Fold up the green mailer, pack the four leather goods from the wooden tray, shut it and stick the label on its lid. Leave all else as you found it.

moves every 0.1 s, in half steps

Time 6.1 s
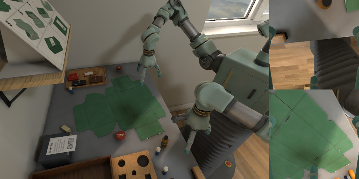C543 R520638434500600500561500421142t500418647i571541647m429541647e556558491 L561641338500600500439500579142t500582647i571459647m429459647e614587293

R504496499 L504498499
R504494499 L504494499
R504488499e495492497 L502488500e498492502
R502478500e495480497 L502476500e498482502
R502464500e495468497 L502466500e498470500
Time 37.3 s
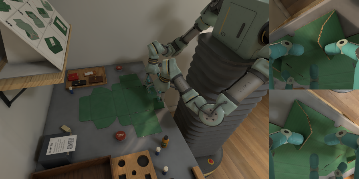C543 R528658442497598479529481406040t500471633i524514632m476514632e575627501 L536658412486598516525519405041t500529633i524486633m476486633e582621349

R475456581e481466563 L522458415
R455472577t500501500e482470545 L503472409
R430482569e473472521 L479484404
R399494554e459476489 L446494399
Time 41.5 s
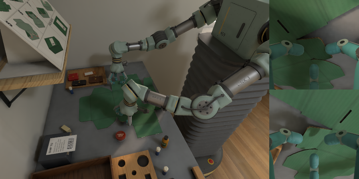C543 R472664448497598480528481406041t500469634i524514632m476514632e542600479 L491664377487598516524519405042t500530634i524486633m476486633e567606347

R519450449498500500500 L489452551t500496498
R521460437t500505498 L487460565t500495498
R523472429 L485470572
R524486425t500504500 L484484576
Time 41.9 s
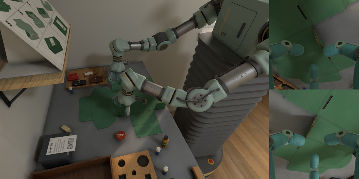C543 R474657440496598479528481406039t500474631i524514632m476514632e543601476 L488657386486598516524519405039t500526631i524486633m476486633e563603352

R526498424 L484496574t500499501
R525510428t500499502 L485510570t500501502
R524522432t500497503 L486520567
R522536445 L488534557t500502502
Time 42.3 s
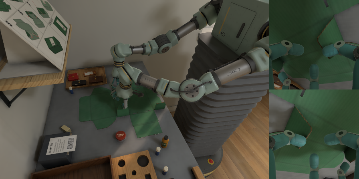C543 R478659426497598479527481406037t500476631i524514632m476514632e544602468 L485659400487598516524519405038t500525631i524486633m476486633e559600363

R518546455t500496502 L491544545t500503502
R514552470t500496502 L495550532t500504502
R510548480 L498548520
R508534489 L502534511t500502501
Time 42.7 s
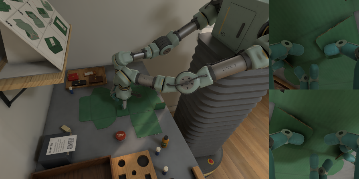C543 R480667421497598479527480406040t500472633i524514632m476514632e545602463 L483667405487598516524519405040t500528633i524486633m476486633e557598372

R505512497 L504514501
R503476507t500499500 L508478493
R500446518 L510446480
R493426542 L517426459
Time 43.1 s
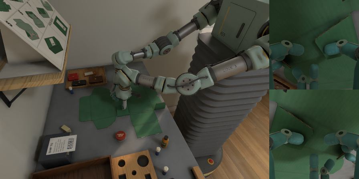C543 R479666421497598479527480406040t500471634i524514632m476514632e545602464 L483666404487598517524519405041t500529634i524486633m475486633e558599370

R489424563 L521424437
R484438578t500501499 L527438422t500500499
R484456587 L530456414t500499499
R495472595 L544474415
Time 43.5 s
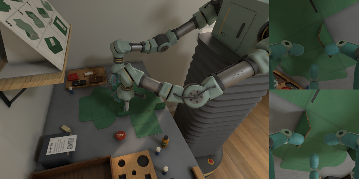C543 R476655435497598479527481406040t500472633i524514632m476514632e544602472 L488655390486598516524519405041t500529633i524486633m476486633e561602357

R511482602 L560482417
R535494616 L589496416
R553504628 L610506413
R565526638 L625528412
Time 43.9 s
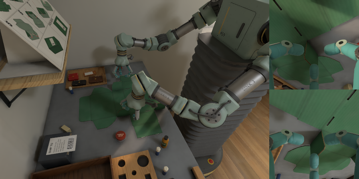C543 R481655455497598479527481406040t500472633i524514632m476514632e549608487 L502655375486598516524519405040t500528633i524486633m476486633e572608340

R568544637 L626544414
R560560625 L615560420
R545562605 L594564432e595534448
R528546569 L558546455
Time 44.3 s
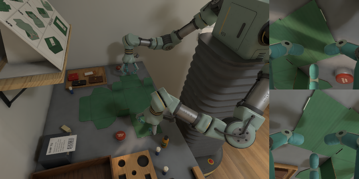C543 R490664474497598479527481406040t500472633i524514632m476514632e560615504 L520663363486598516524519405040t500528633i524486633m476486633e591615324

L527524479
hold
hold
hold
